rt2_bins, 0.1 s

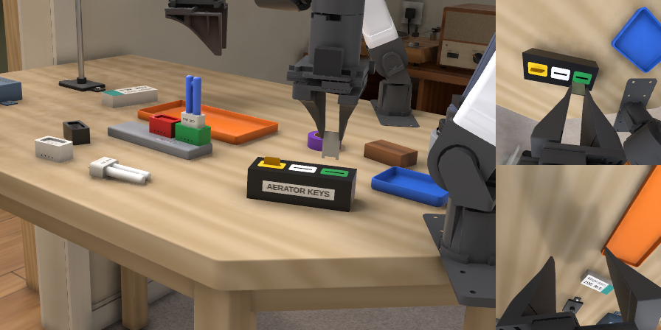R 397 -297 114, -1 -1 -100, 1 100 -1, 75. L 209 178 94, 0 -1 -100, -98 20 0, 20. Camera 268 961 315, 5 -94 -33, -100 -7 4

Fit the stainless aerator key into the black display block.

0 128 128 128 128 128 128 0 126 128 126 128 129 128 222
